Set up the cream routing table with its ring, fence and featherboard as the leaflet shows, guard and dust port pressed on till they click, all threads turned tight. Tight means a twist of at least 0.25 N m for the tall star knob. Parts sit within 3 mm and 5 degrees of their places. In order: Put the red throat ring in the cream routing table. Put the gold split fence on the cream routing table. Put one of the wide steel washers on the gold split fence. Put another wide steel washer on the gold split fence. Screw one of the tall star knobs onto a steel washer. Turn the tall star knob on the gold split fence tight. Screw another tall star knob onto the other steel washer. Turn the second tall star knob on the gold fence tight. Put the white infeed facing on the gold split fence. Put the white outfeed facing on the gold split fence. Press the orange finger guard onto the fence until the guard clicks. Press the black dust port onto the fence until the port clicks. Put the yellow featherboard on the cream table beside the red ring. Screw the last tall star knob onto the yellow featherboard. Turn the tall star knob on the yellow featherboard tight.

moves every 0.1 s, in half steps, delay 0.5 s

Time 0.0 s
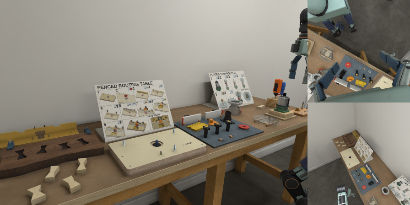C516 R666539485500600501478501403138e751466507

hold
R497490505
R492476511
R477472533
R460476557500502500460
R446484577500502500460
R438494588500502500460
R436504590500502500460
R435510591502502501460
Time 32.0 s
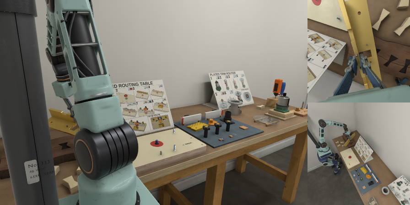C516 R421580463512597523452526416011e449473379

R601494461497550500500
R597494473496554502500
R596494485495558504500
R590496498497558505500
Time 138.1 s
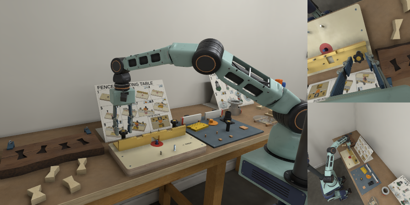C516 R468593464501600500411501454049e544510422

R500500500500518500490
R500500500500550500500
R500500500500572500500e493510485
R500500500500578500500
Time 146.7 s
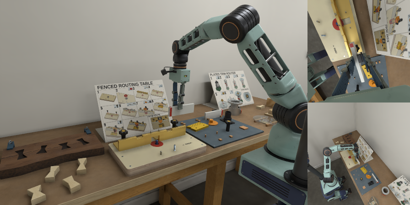C516 R530575497500600500450500586031e567484418

R498554496
R500540500
R500522500
hold
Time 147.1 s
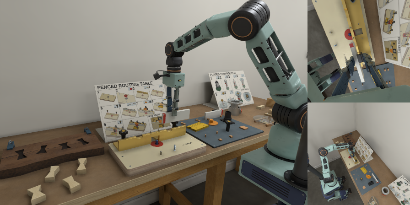C516 R522579482501600500450500586031e567484411

hold
hold
R500506500
R498512499501500498500
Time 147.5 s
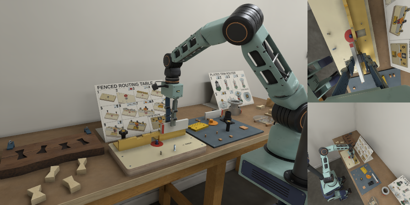C516 R522589481501600500450501586031e564486411

R498514499
R498514499
R500516500
R500518500
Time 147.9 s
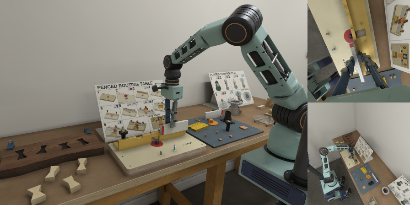C516 R522591481500600500450500586031e563487412

R501518498
R500516500
R500514500
R500514500
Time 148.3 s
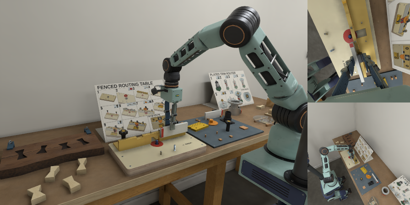C516 R521594481501600500450500586031e562488412

hold
R500502500
hold
hold
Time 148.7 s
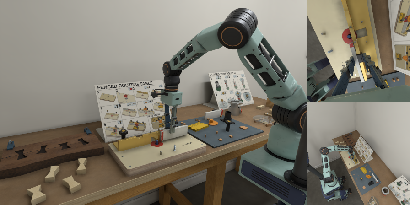C516 R521597481501600500450500586031e561489412

R500502500500500500513
hold
hold
hold
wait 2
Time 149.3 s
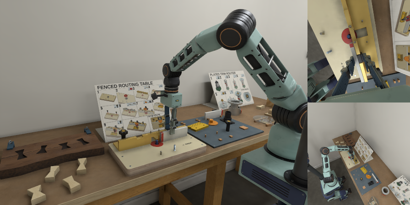C516 R521599481501600500450500586031e560490412

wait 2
R500480500
R500460500
R502444501
R505440506
R520452524e514488508
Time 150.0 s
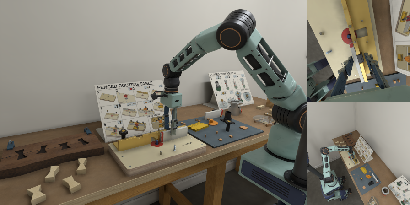C516 R521599481501600500450500586044e560490412

R536470545498500499503
R553486567498500499503
R565496581
R570500584
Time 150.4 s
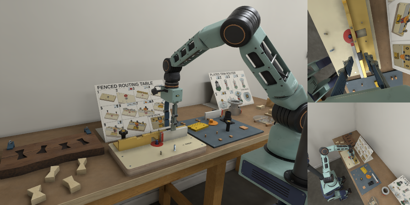C516 R522590481501600501450500586044e565486412

R572500585
R571500587e499508553
R569500586e496512554
R568500585
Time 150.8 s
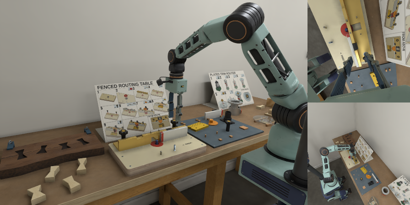C516 R529584490501600500450501586047e566485416

R570500584
R572502585
R569500586
R571500587
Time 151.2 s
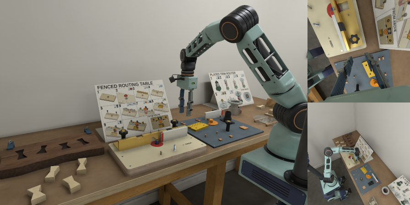C516 R545584508501600499450501586047e567485429

R571500587e512526570
R569500583e515530569
R568500585e522532572
R570500584e531534574
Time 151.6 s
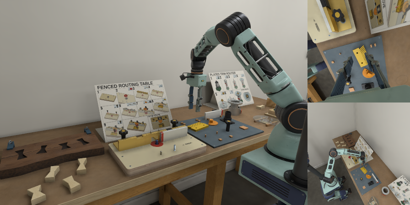C516 R563584528501600499450501586047e569489447

R570500584e537536575
R571500587502500501500e543542577
R568502585e550546575
R562508578e554550570
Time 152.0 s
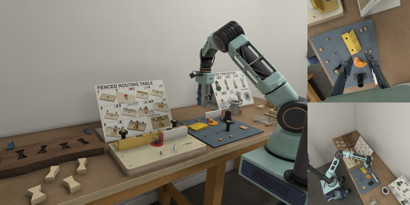C516 R579584547501600499450501586047e573496464

R554516565e549548559
R538534547e533540540
R520548524e512528521
R506552509e497518508
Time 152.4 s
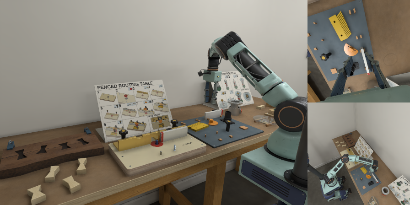C516 R594584565501600499450501586047e583506481

R500544503e492512501
R499524502
hold
hold
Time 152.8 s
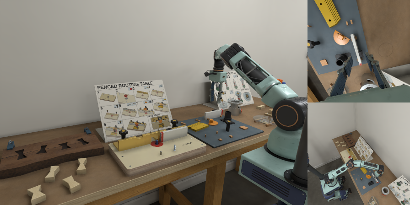C516 R605589577501600499450501586047e591515491

hold
R504514498502498501500
R507530497
R507536497
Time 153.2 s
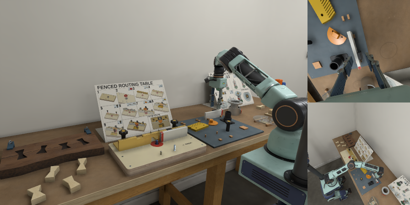C516 R605597578501600499450501587047e590518492

R503534500
R500522500
hold
hold
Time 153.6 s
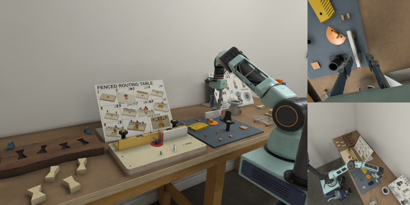C516 R606599578500600500449500586047e590517492

R500500500500500500460
R502500501500500500460
R502500501500500500460
R500500500500500500462
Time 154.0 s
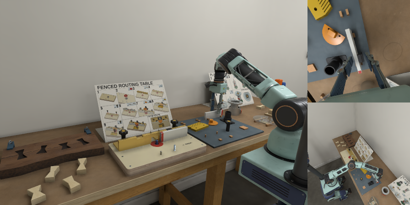C516 R606605578500600500449500586047e589519492

hold
hold
hold
hold
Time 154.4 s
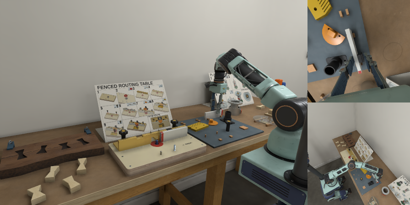C516 R606605578500600500449500586032e589519492

R500482500
R500460500
R501430498
R498412499
R490412490
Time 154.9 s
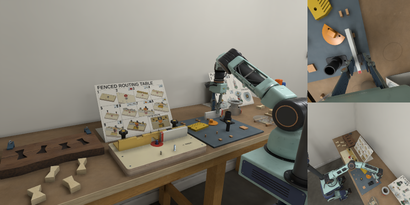C516 R606605578500600500449500586031e589519492

R479424478e489468475
R458444458
R441462438
R430480426
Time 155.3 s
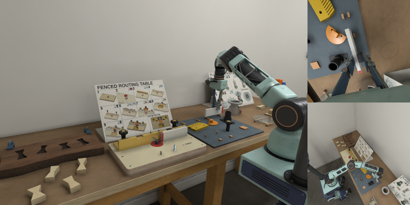C516 R606596578500600501449500586031e590516491

R425492422
R423498421
R426500421e458470428
R425500422
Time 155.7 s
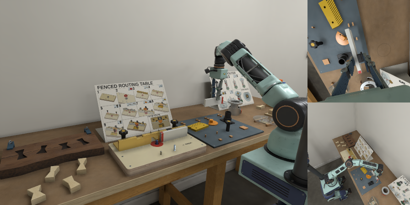C516 R600579571500600501449499586031e585504481

R423498421
R426498421
R425500422
R423500421
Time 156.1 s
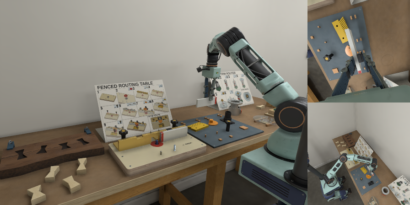C516 R583577555500600501449499586031e575495465

R425500422e483488437
R426498421497502500500
R423500421
R425500422
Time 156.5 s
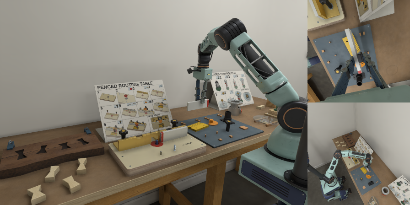C516 R566577538500600501449499586031e570489449

R425500422
R425498422e490500449
R425500420e487504449
R426500421
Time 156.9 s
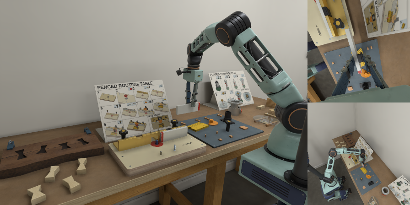C516 R551578523500600501449500586031e567487438

R423500421
R423500421
R425500420
R426500421
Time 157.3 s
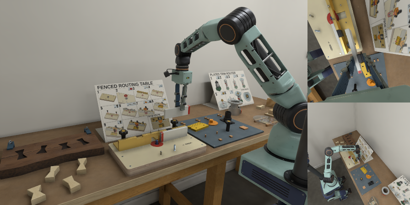C516 R532577504501600501450500586031e564486424

R425500422e480520466
R423500421e477524467
R427502424e478524472
R434508431e479524478
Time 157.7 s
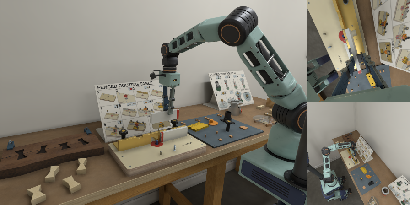C516 R517578489501600501450500586031e563487417

R446518442497500500500e480524483
R463538462
R483554483
R495554497
